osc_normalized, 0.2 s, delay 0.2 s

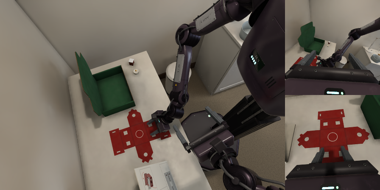R 482 -35 48, 64 7 -77, 11 -99 0, 55. L 350 74 456, 20 -90 -38, -95 -27 14, 110. Base. Camera 494 212 994, -1 -44 -90, -98 19 -9

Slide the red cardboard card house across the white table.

[-0.013, -0.003, -0.086, 0.000, 0.000, 0.000, 0.00, -0.001, -0.002, 0.000, 0.000, 0.000, 0.000, -1.00, 0.000, 0.000, 0.000]
